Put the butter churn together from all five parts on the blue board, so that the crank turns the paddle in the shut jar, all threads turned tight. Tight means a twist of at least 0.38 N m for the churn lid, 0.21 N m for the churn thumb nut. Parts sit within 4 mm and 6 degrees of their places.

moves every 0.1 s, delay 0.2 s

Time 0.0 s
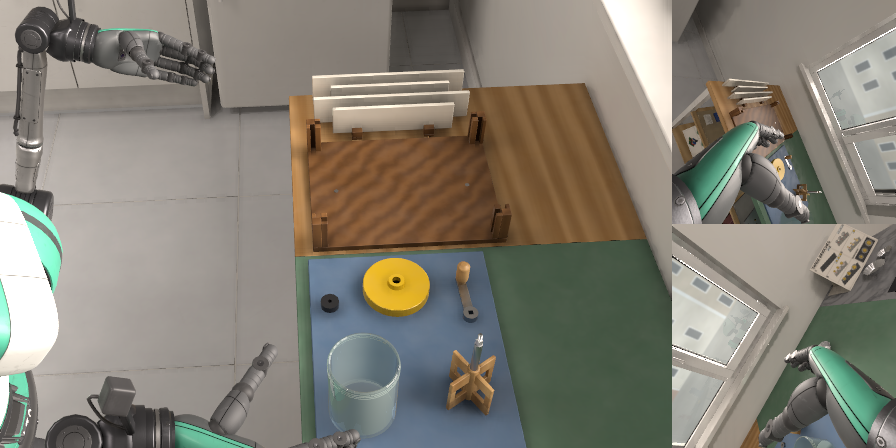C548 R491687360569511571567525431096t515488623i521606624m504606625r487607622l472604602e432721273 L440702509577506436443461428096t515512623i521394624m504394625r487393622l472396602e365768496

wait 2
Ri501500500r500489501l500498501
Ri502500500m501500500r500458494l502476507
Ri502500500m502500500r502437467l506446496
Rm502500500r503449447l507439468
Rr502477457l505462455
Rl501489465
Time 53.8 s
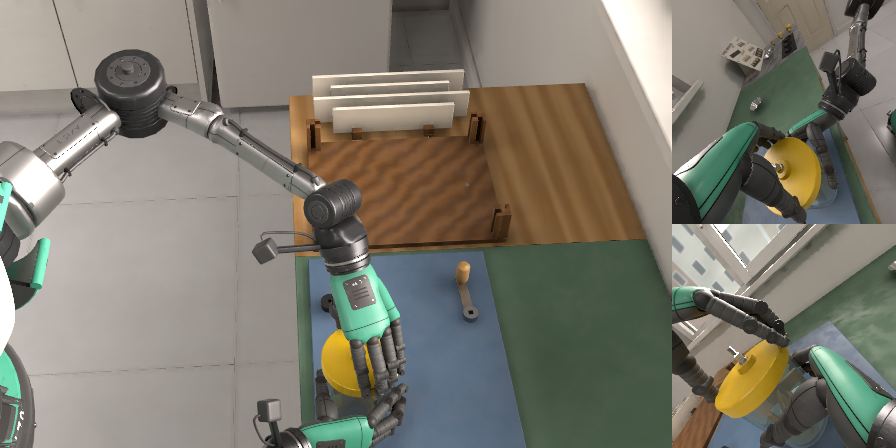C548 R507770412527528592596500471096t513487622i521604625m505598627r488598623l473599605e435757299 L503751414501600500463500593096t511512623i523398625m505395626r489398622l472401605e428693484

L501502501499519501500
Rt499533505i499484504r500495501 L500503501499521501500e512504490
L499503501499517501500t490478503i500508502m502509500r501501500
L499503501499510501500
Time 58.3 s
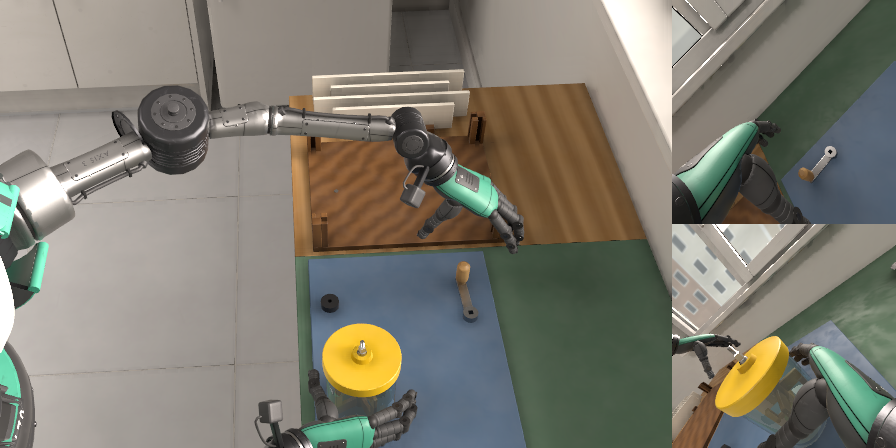C548 R507771413526528592596500473096t515476616i521618617m504618618r487618615l472615595e435757299 L548757471500600500402500519096t515522619i522385620m505383620r487408617l472397602e442697470

Lt500498501m500502501r501503484l503506473
Ll500500492
Lr501501497l500500497
Lt500498501i501504501m500502500r500501498
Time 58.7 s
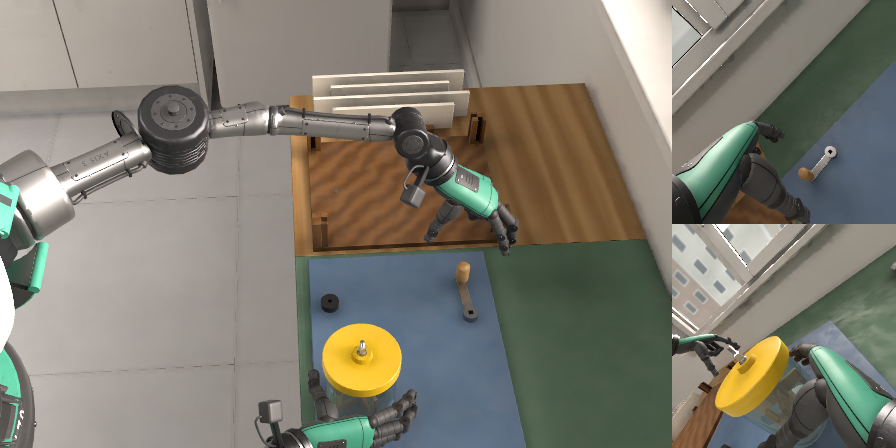C548 R507771413526528592596500473096t515476616i521618617m504618618r487618615l472615595e435757299 L548757471500600500402500519096t515513623i523394624m506393625r489459570l479461563e442697470

L500505500t500493501i501511501m500508500
L500513501t500489501i500516501m500512500
L500520502t500488501i500513500m500512500
L500522502t500487500i500512500m500512500
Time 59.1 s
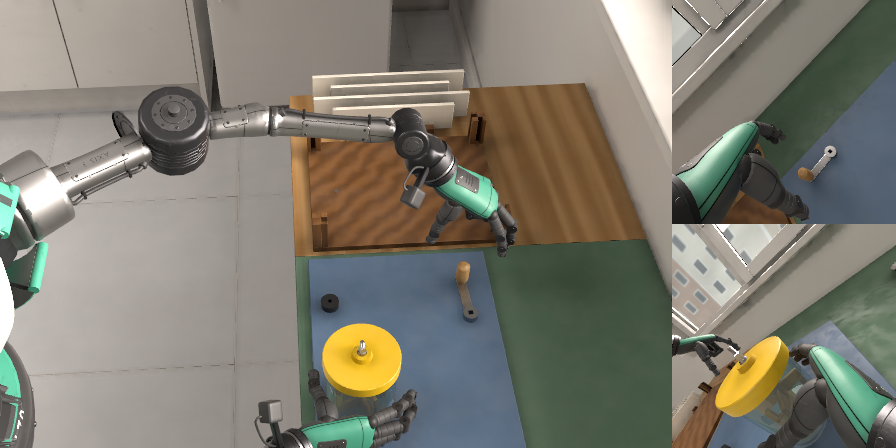C548 R507770413526528592596500473096t515476616i521618617m504618618r487618615l472615595e435757299 L548758471500600500402500519092t515508624i524403625m506399625r490460566l479461560e442698470

L500521501t500488500i500512500m500512500
L500518500t500488500i500513500m500512500
L500515500t500488500i500510500m500512500
L499514500t500489500i500505500m500511500
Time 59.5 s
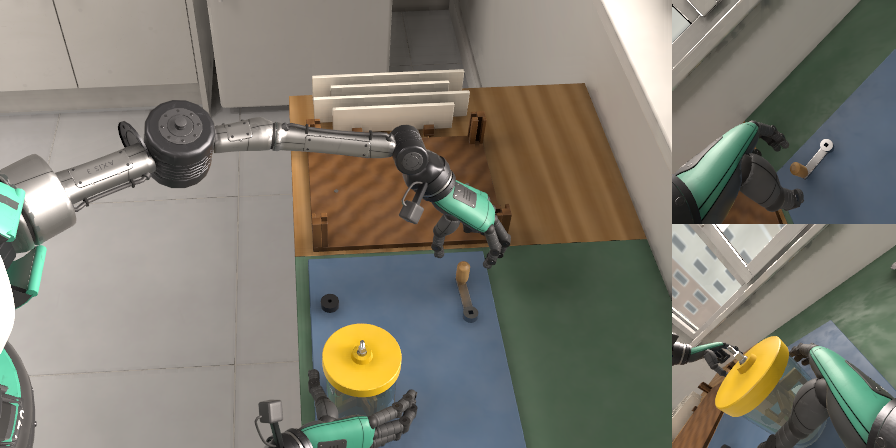C548 R507771413526528592596500473096t515476616i521618617m504618618r487618615l472615595e435757299 L548767472500600500402500519060t515492624i524419625m506414625r490460566l479461560e443702468

L499514501t500498500m500501500
L500513501i500501500m500501500
L500508500t500497500m500502500
L500503499t500493499i500503500m500505499l500500499
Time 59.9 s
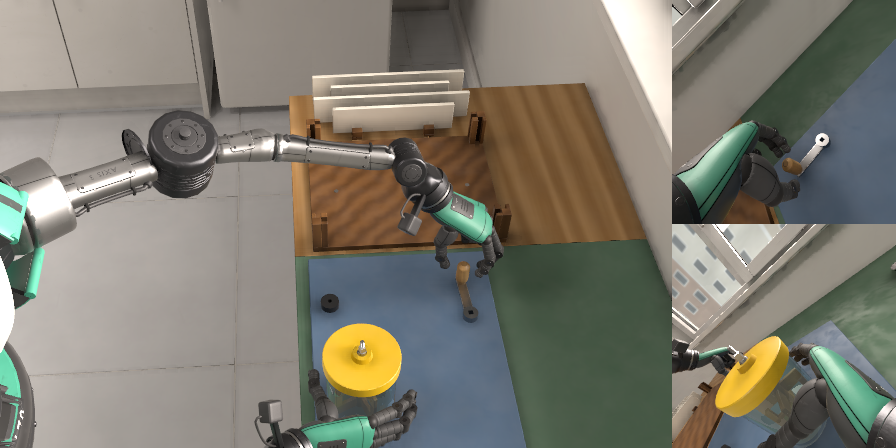C548 R507771413526528592596500473096t515476616i521618617m504618618r487618615l472615595e435757299 L548773472500600500402500519043t515483625i524427625m506424625r490460566l479461560e444706467

Lt500499500i500501500m500501500l500499500
Lt500498500m500501500
Lt499500500i500499500
Lt500499500i500499500
Ll500501500
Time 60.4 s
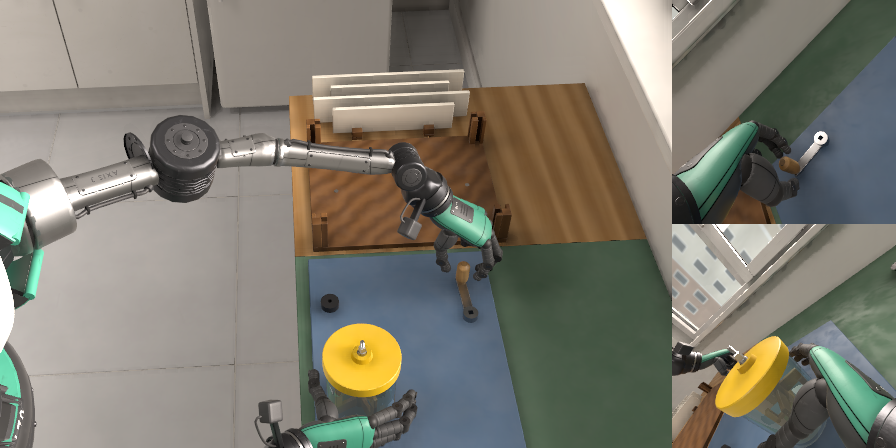C548 R507771413526528592596500473096t515476616i521618617m504618618r487618615l472615595e435757299 L548774472500600500402500519037t515479624i524428625m506427625r490460566l479460560e444707466

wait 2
Lt500496500i500504500m500504500
L500499499t500495500i500505500m500505500
Li500505500m500505500
L500498499t500496500i500505500m500505500
L499499499t500496500i500505500m500505500
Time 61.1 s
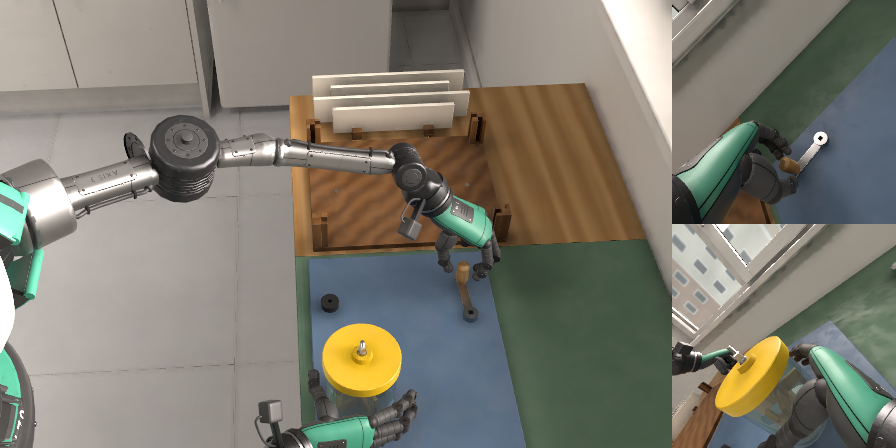C548 R507771413526528592596500473096t515476616i521618617m504618618r487618615l472615595e435757299 L548774472500600500402500520029t515475624i524431625m506431625r490460566l478461560e444707466

Lt500496500i500505500m500505500
Lt500496500i500505500m500505500
Lt500496500i500505500m500505500
Lt500496500i500505500m500505500
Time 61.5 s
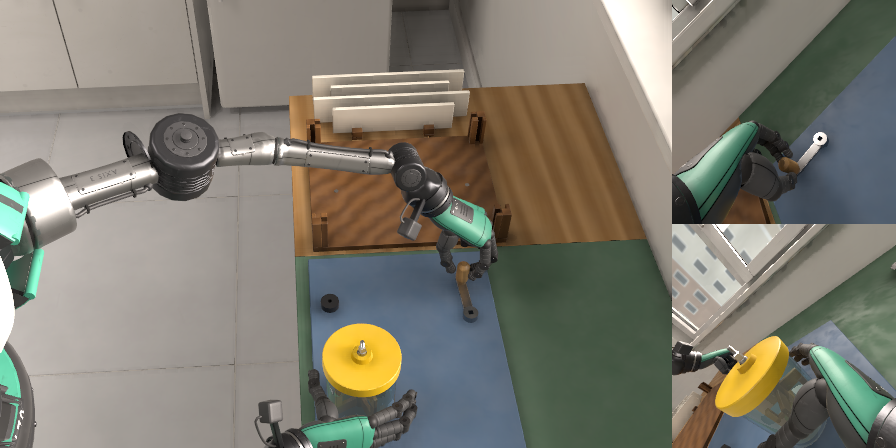C548 R507771413526528592596500473096t515476616i521618617m504618618r487618615l472615595e435757299 L548774472500600500402500519019t515471624i524437625m506437625r490460566l478461560e444707467

Lt500498499i500501499m500501499
Lt500492497i499503498m500502498r500499498l501499498
Lt501487496i499505498m500504497r500500497
Lr500500497l501499497
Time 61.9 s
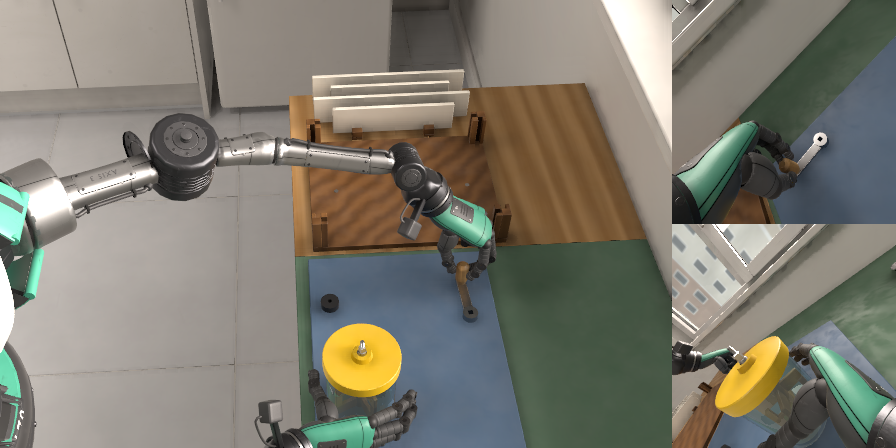C548 R507771413526528592596500473096t515476616i521618617m504618618r487618615l472615595e435757299 L548774471500600500402500519016t515470625i524440625m506440625r490460566l478461560e444707467

L500497499500499500500i499506498m500506498r500500497
L498489498500498500500r500500497l501500498e496487507
L495479496500495500500r500500497l500500498
L486471491500489500500r500500497l500500498
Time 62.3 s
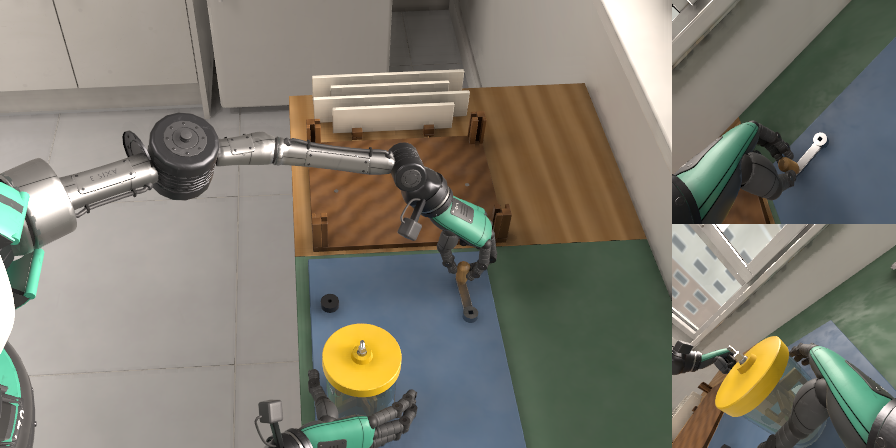C548 R507771413526528592596500473096t515476616i521618617m504618618r487618615l472615595e435757299 L548774471500600500402500519014t515468624i524440625m506440625r490460562l479460556e444707467

L477470485500483500500
L471472482500479501500r500499497l500499498e475463522
L469474481500477501500e478475518
L470474481500476501500e479486516
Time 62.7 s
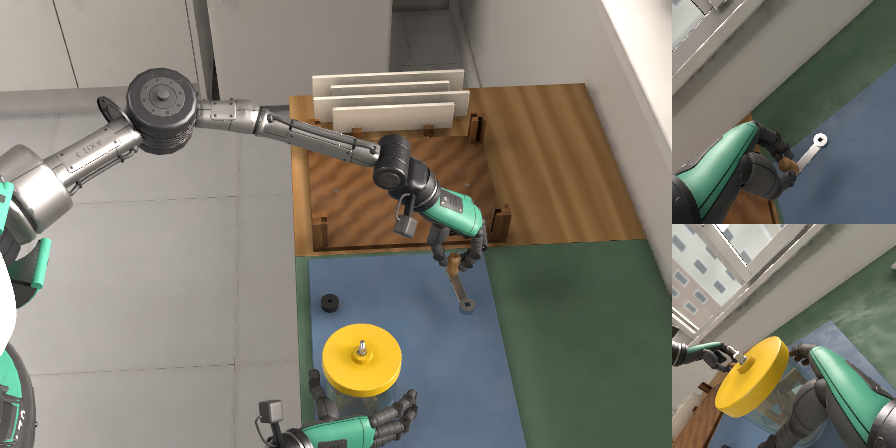C548 R507771413526528592596500473096t515476616i521618617m504618618r487618615l472615595e435757299 L541763467500600500400500501013t515468624i524440625m506440625r490460559l479460554e438694475

L471474481500476501500r500499499l500499498e482488512
L471473482500476501500
L470474481500476501500
L470474480500477501500r500499499
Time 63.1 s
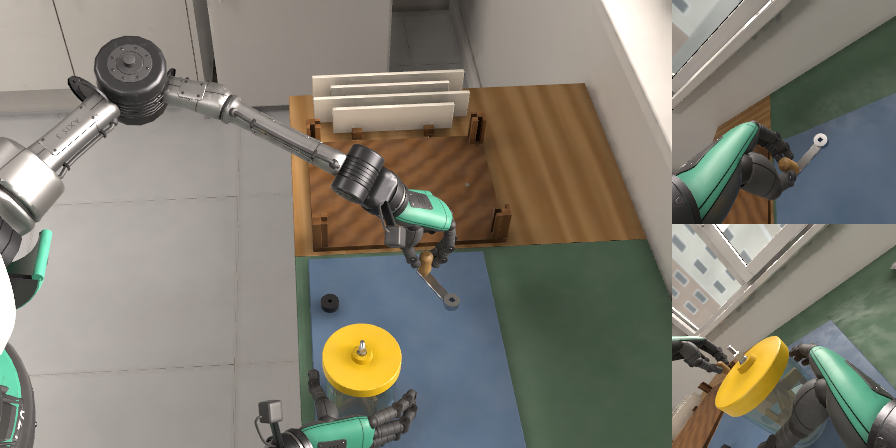C548 R507771413526528592596500473096t515476616i521618617m504618618r487618615l472615595e435757299 L529753459501600500405501468013t515468624i524440625m506440625r490459557l478459552e429686482

L471475479500477501500
L472476477500476502500
L473479474500476502500
L473480472500477502500e511483484
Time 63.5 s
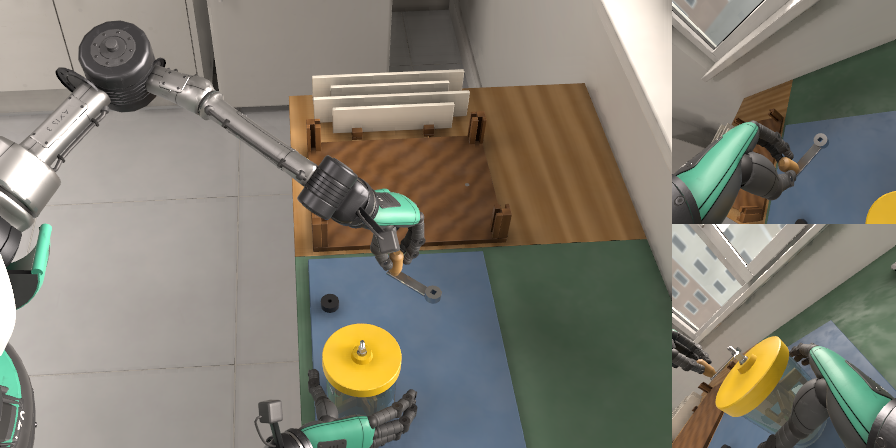C548 R507770413526528592596500473096t515476616i521618617m504618618r487618615l472615595e435757299 L517743451501600500421501438013t515468624i524440625m506440625r490458556l478458551e426680483

L473480471500477502500e512483482
L473480470500476502500e513482479
L473481470500476502500e513481476
L474481469500477502500e513482475
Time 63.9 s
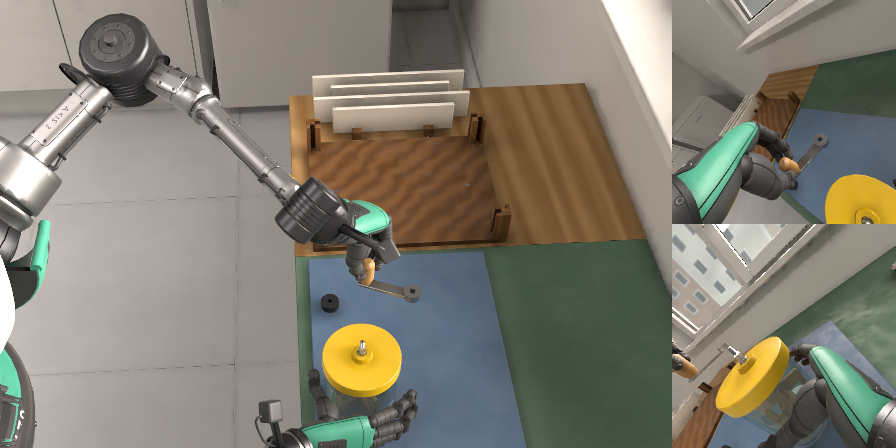C548 R507770413526528592596500473096t515476616i521618617m504618618r487618615l472615595e435757299 L506735440501600500446501416013t515468624i524440625m506440625r490458556l478458551e429674477

L475482469500477502500e513485475
L478486466499476502500e516487470
L482492463499476502500e516483462
L486498459499477502500e515480455
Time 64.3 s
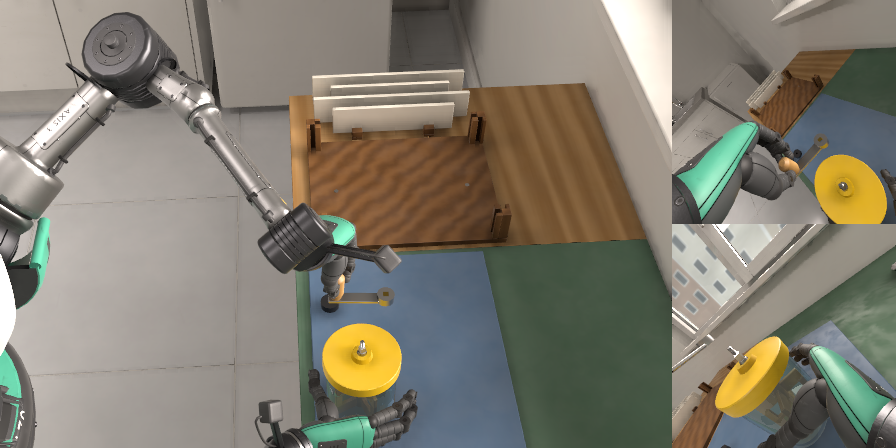C548 R507770413526528592596500473096t515476616i521618617m504618618r487618615l472615595e435757299 L496728428501600501476501403013t515468624i524440625m506440625r490458556l478458551e434667468

L490502458500478502500e513482452
L493505465500482501500e512491460
L495507475499487501500e508496471
L497505487499493501500e504498484
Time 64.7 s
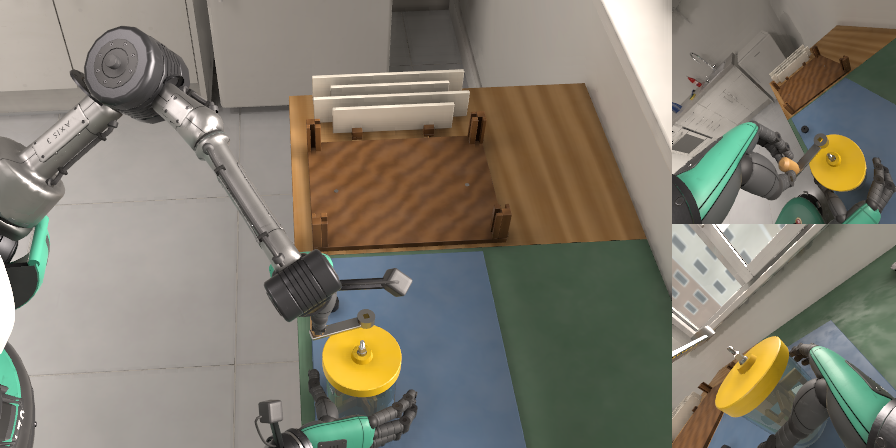C548 R507771413526528592596500473096t515476616i521618617m504618618r487618615l472615595e435757299 L491727413501600501509501400013t515468624i524440625m506440625r490458556l478458551e440659451

hold
hold
hold
hold
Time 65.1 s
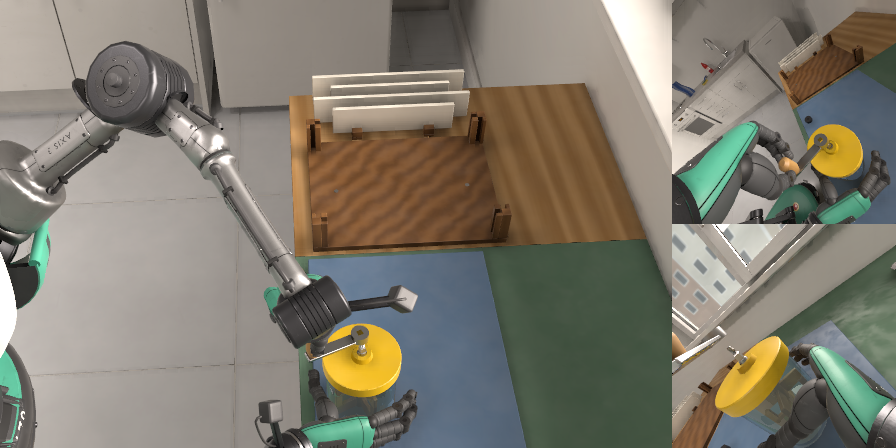C548 R507771413526528592596500473096t515476616i521618617m504618618r487618615l472615595e435757299 L490729408500600500518500402013t515468624i524440625m506440625r490458556l478458551e442658443

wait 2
L500502500501499499500
L501505501502499498500
L502508501502499497500
L502507501
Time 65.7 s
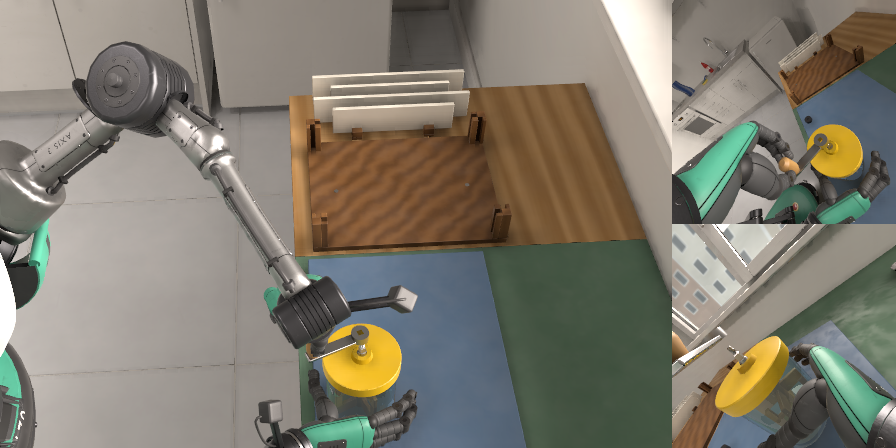C548 R507771413526528592596500473096t515476616i521618617m504618618r487618615l472615595e435757299 L490730408501600501518501402013t515468624i524440625m506440625r490458556l478458551e442658443

L500504500501499498500
L499501500
hold
hold
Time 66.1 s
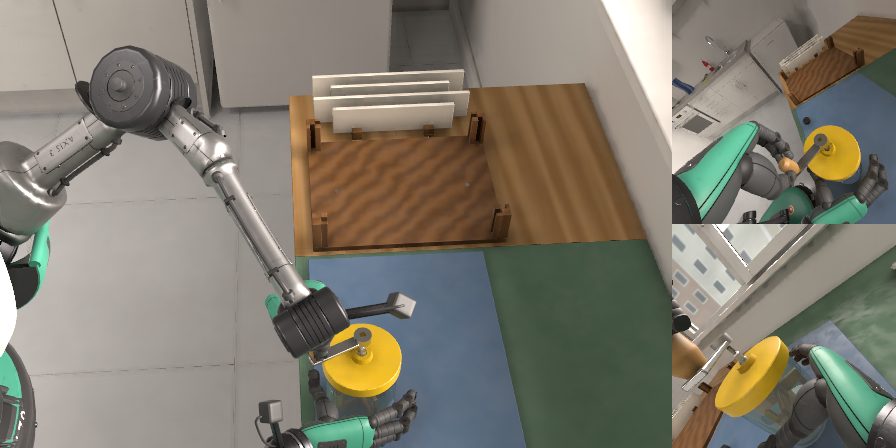C548 R507771413526528592596500473096t515476616i521618617m504618618r487618615l472615595e435757299 L491732409504600503519502402013t515468624i524440625m506440625r490458556l478458551e443659443

Lt502488497r499499500
hold
hold
L500500499502500501500
L501502499504500502500
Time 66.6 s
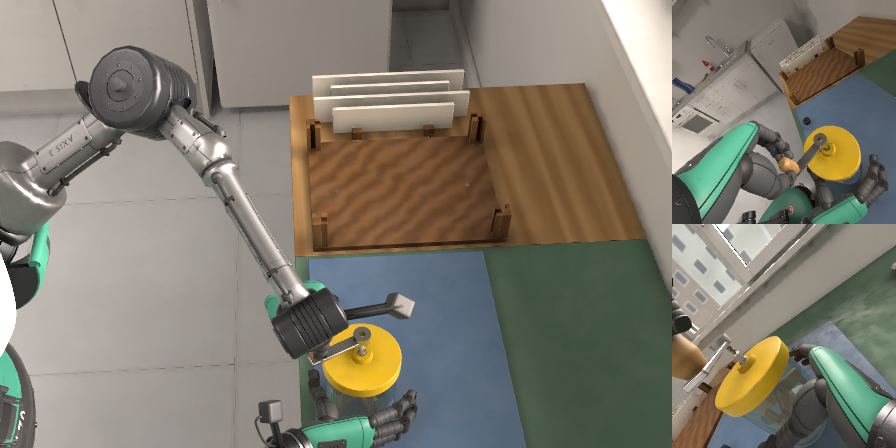C548 R507771413526528592596500473096t515476616i521618617m504618618r487618615l472615595e435757299 L491732409504600503519502402013t516468624i524440625m506440625r490457556l478458551e443659443

L501504499
L500505499
L499506500
L499509500
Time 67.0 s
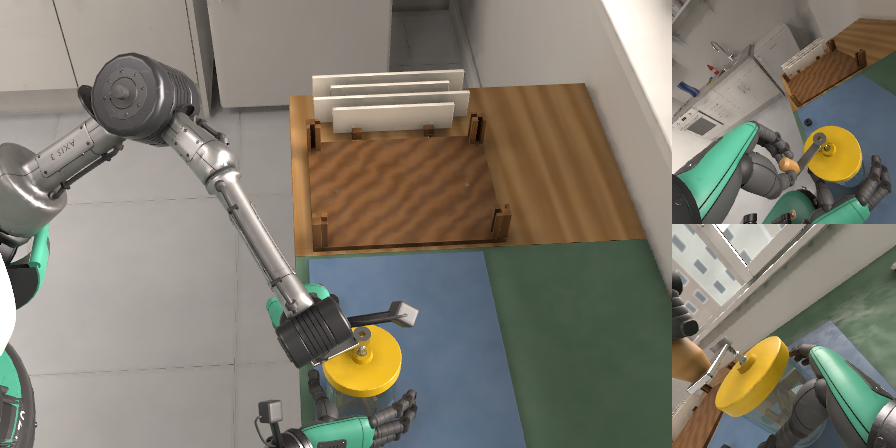C548 R507771412526528592596500473096t515476616i521618617m504618618r487618615l472615595e435757299 L491733408502600506519506402013t516468624i524440625m506440625r490457556l478458551e444660440

L500510500
L500510500
L500508500
L500506500t501493498i499503500m500505498
